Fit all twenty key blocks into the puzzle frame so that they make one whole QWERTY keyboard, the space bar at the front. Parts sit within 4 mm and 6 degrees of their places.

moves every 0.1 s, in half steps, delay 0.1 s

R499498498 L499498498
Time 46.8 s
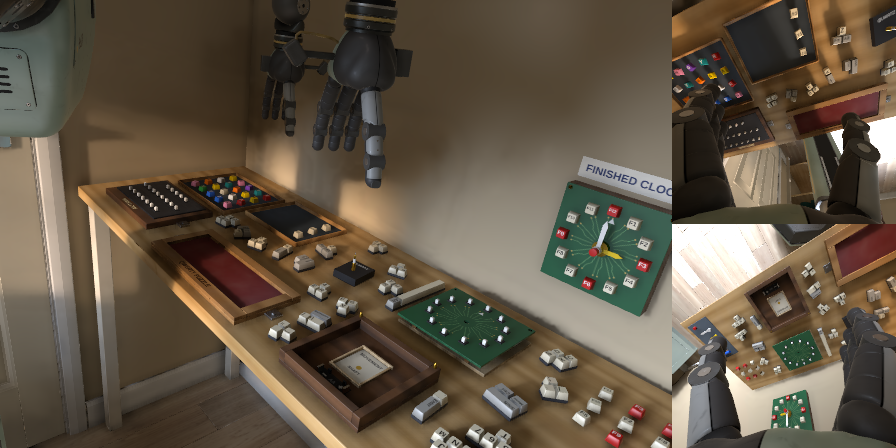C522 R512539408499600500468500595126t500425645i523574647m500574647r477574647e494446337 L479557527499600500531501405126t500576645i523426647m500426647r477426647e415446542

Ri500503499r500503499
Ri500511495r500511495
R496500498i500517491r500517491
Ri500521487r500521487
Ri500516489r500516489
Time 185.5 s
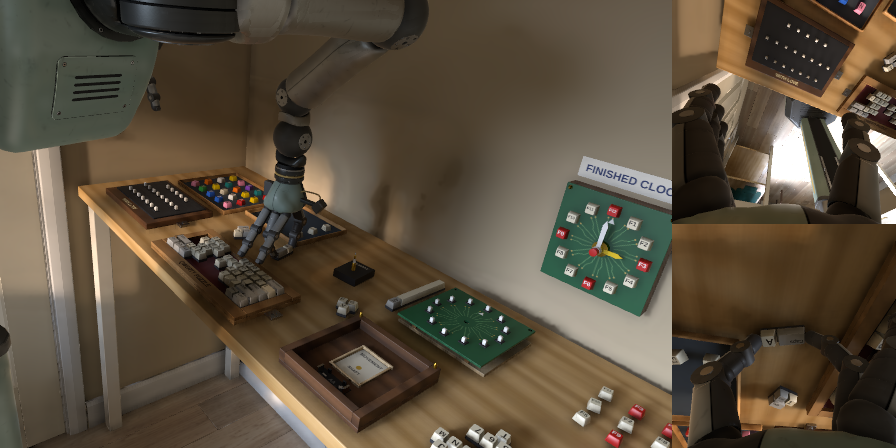C522 R486616494498600498446497416046t500466645i523603629m500530646r477602629e523496449 L392557540499600499587501451126t500576645i523426647m500426647r477426647e336446508

R501496497i500494505m500487497r500492506
R499490498i500494505r500493506
R497480499500504500500i500494505m500487497r500494505
R489470497500512500500i500493505r500493504
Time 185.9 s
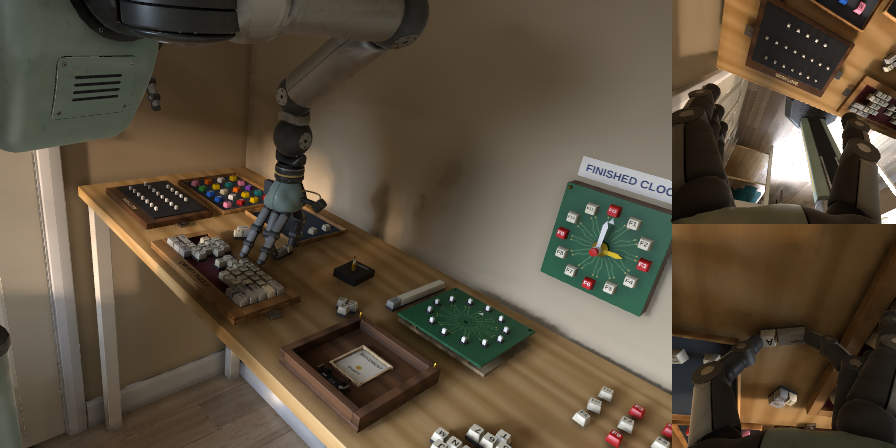C522 R486615494498600498446497416043t500468645i523597634m500529646r477595635e523496449 L393557540499600499587501451126t500576645i523426647m500426647r477426647e336446508

R481462495501522502500i500493504
R469464495501536502500t500509498i500493504r500497502
R459470494500548500500i500493504
R452482494500554500500i500493504
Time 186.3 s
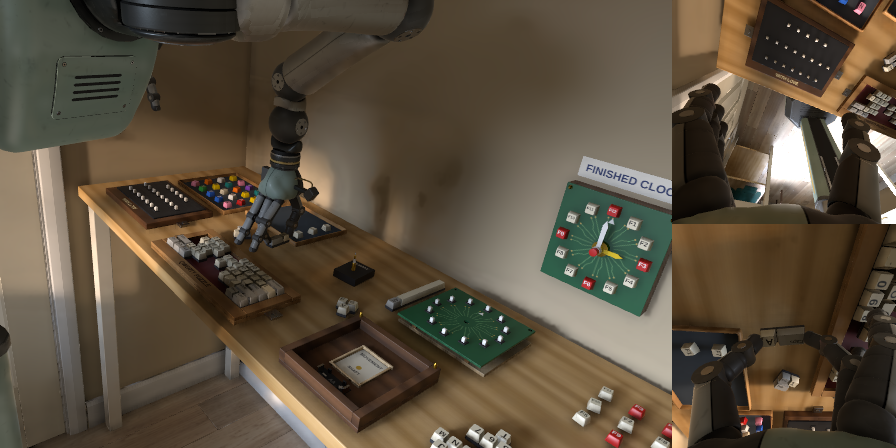C522 R482608494497600498433497426043t500468645i523588640m500528646r477585642e524493448 L392557540499600499587501451126t500576645i523426647m500426647r477426647e336446508

R450492495500556500500i500493504
R450498495500558500500i500494503
R449498496500560500500e478518518
R447498494501558502500e478518518
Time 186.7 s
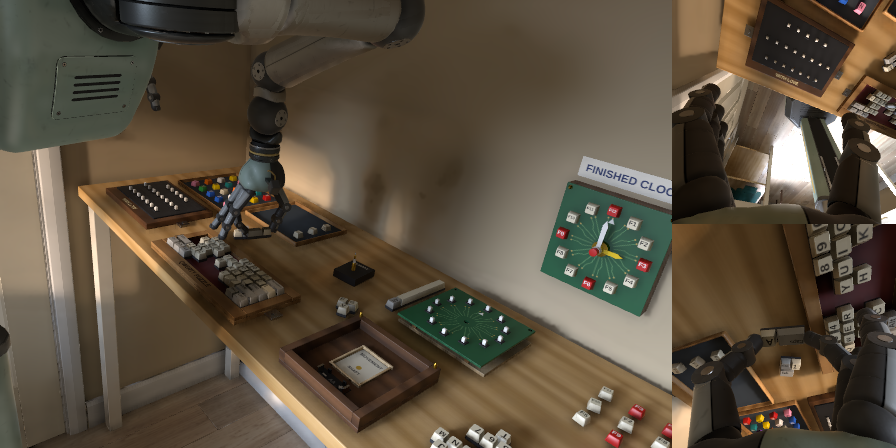C522 R471606493497600499408497460043t500468644i523580644m500529646r477586642e522497450 L392557540499600499587500451126t500576645i523426647m500426647r477426647e336446508

R450498495501558502500e481522514
R449500493500560500500e475516517
R450498495502560499500e472512519
R449498493502558499500e470516520
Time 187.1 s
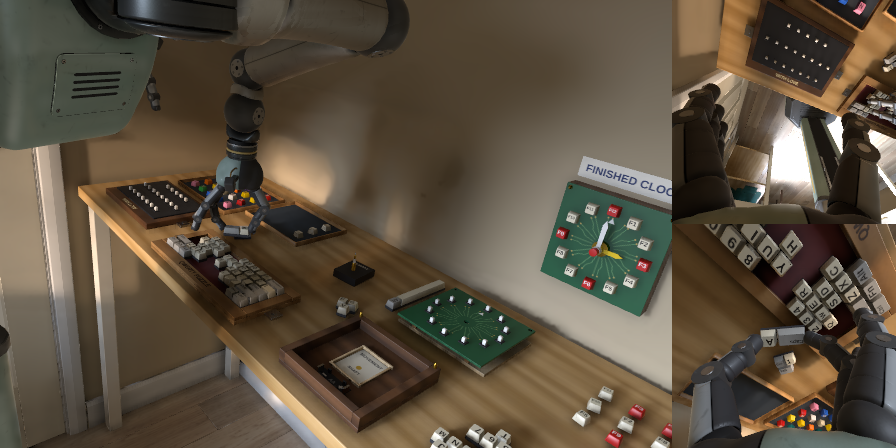C522 R460606492497600500400497503043t500468644i523579645m500529646r477587642e517500454 L393557540499600499587501451126t500576645i523426647m500426647r477426647e336446509

R450498495501560502500e473522517
R450500495501560502500e469520519
R450500495501558502500e468522517
R456502494500550500500e469526514
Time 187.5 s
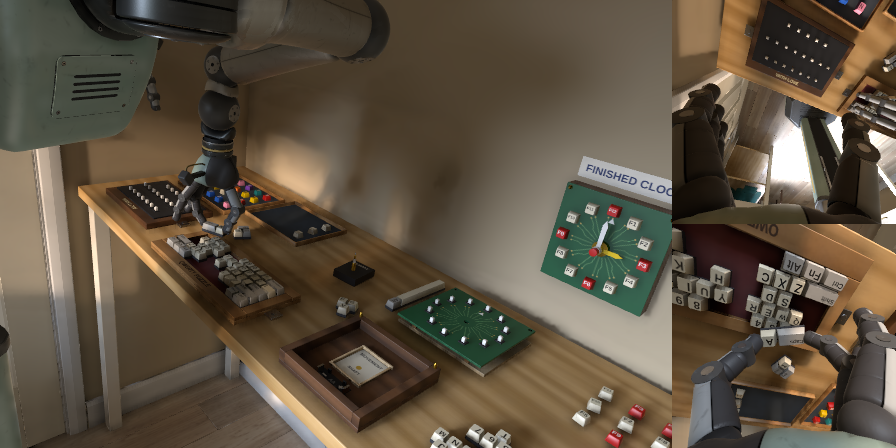C522 R449606491497600501412497547043t500468644i523579645m500529646r477587642e510504458 L392557540499600500587500451126t500576645i523426647m500426647r477426647e336446508

R465504496500544500500e470508516
R474508495501532502500e475504513
R485504498503518501500
R493502497500508500500
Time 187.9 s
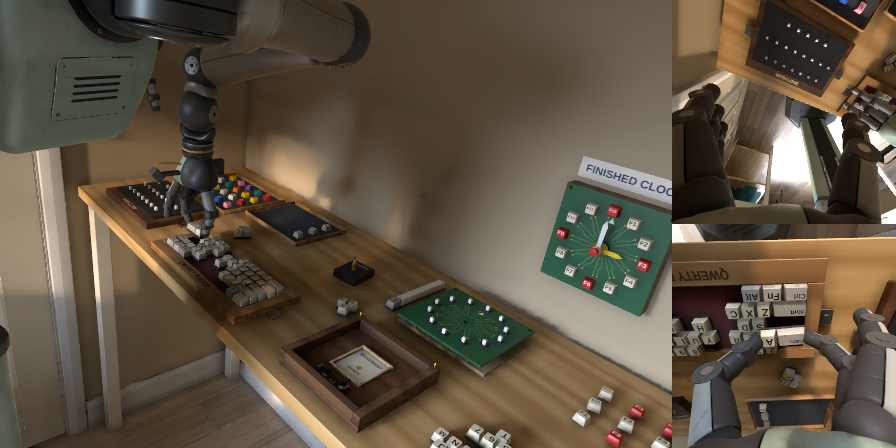C522 R441607491497600502431497572043t500468644i523579645m500529646r477587642e504507461 L392557540499600499587500451126t500576645i523426647m500426647r477426647e336446508

R500500496500502500500
hold
hold
R502502499
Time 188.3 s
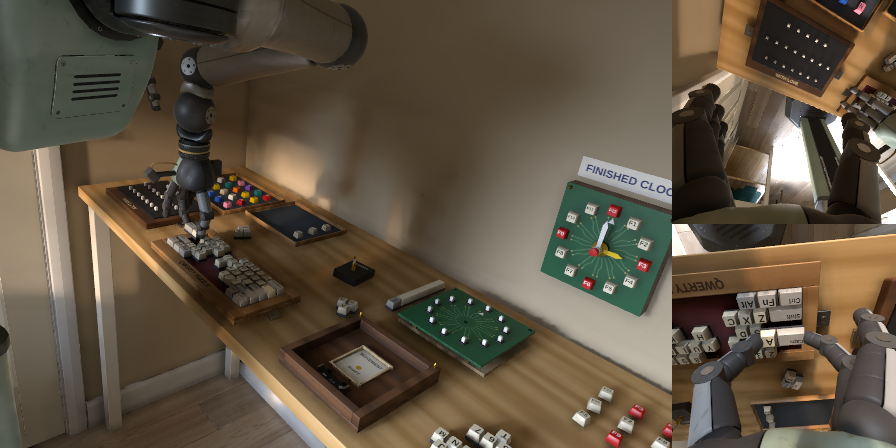C522 R440607491498600502434497575043t500468644i523579645m500529646r477587642e504507461 L393557540499600499587501451126t500576645i523426647m500426647r477426647e336446508

R502508499
R501512497498500501500
R501512497
R501510497
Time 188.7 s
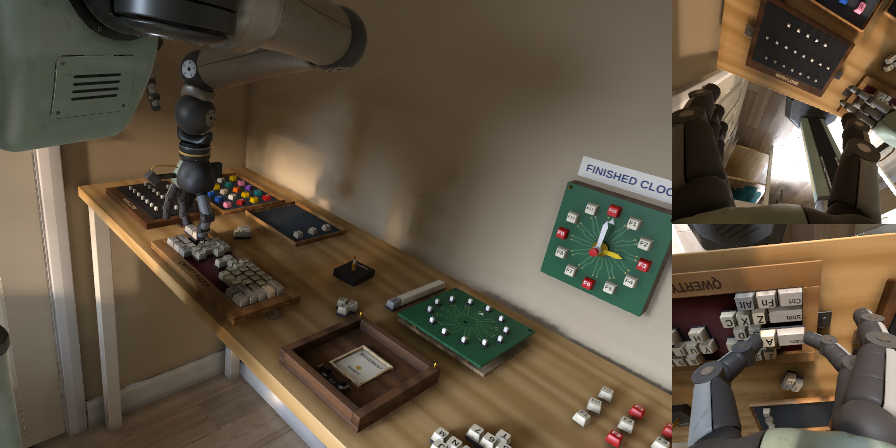C522 R440609491497600502434497575043t500468644i523579645m500529646r477587642e503509461 L392557540499600499587501451126t500576645i523426647m500426647r477426647e336446508

hold
R500500496
hold
hold
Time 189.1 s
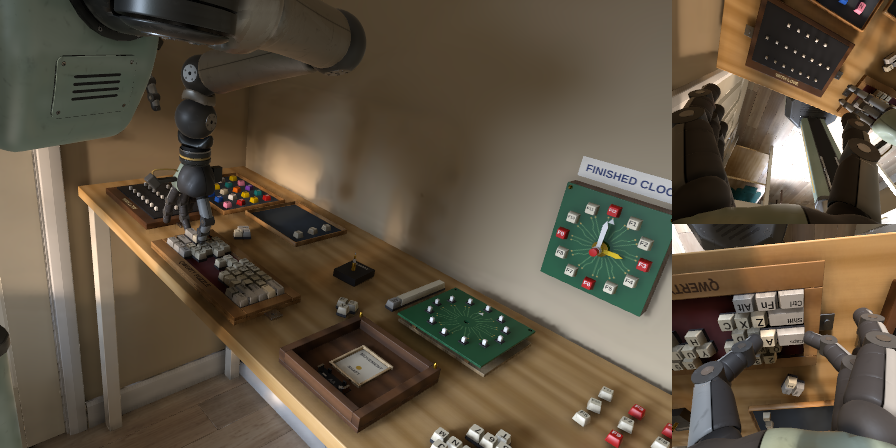C522 R440611491497600501434497575043t500468644i523579645m500529646r477587641e503510461 L392557540499600499587501451126t500576645i523426647m500426647r477426647e336446508

hold
Rt500505500m500493499r500501499
Rt500499500m500499500r500501500
Rm500501500
Rr500501499
Rt500499500m500501500
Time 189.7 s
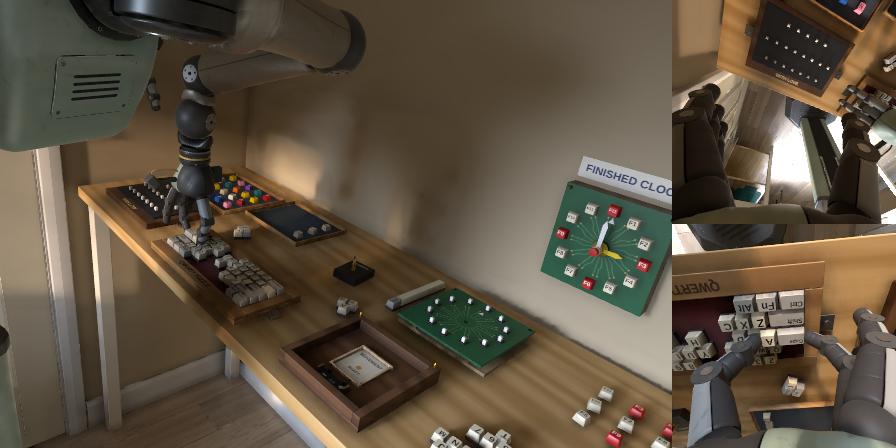C522 R440611491497600501434497575046t500466645i523579645m500530647r477586642e503510461 L392557540499600499587500451126t500576645i523426647m500426647r477426647e336446508

Rm500501500r500499501
R501492497t500496500m500504500r500498502
R501486497m500503500r500499501
R501486497t500498500i500511494m500504500r500508495
R501486497t500499500i500516491
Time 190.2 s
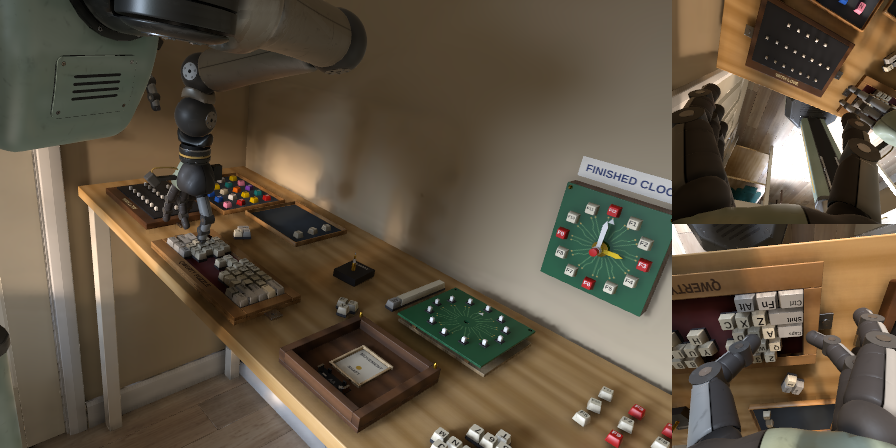C522 R440609491497600502434497575051t500464645i523579645m500533646r477585642e504509461 L392557540499600499587500451126t500576645i523426647m500426647r477426647e336446508

Ri500516490r500512491
Ri500513491r500509493
Ri500509493r500506495
Ri500506495r500504497
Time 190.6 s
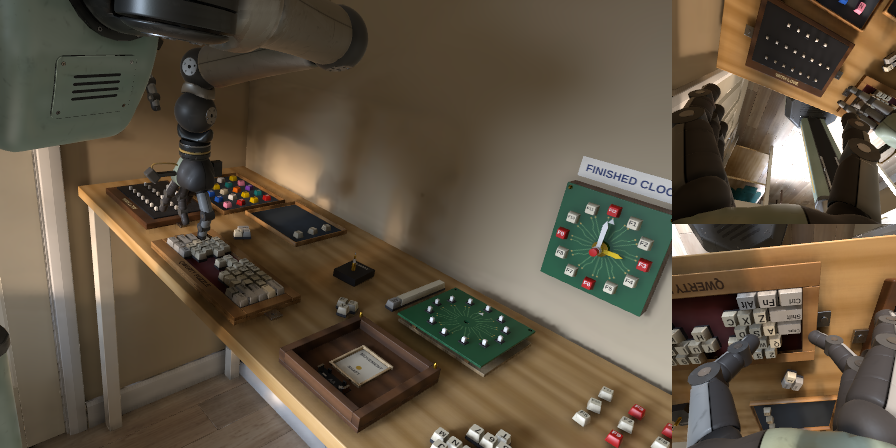C522 R440608491497600501434497575054t500463645i523596635m500535646r477596635e504508461 L392557540499600499587500451126t500576645i523426647m500426647r477426647e336446508

Ri500503497r500504497
Ri500502498
R504494502500502500500t500502500m500497500r500505495
R512488509500506500500t500505500i500498502m500492499r500502498
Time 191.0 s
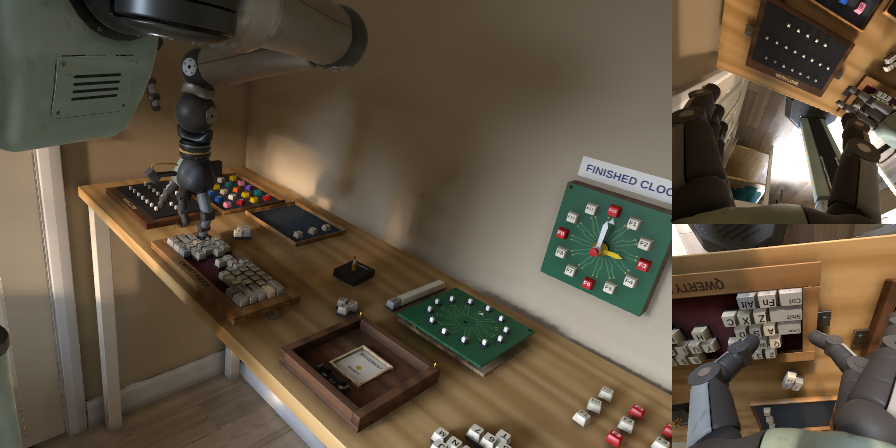C522 R440608491497600501434497575054t500463645i523602630m500535646r477599633e504508461 L392557540499600499587501451126t500576645i523426647m500426647r477426647e336446508

R524484520502514499500t500501500i500501500m500498500r500503497
R537482534502522499500m500502500
R551488549502528499500
R562500560502534499500
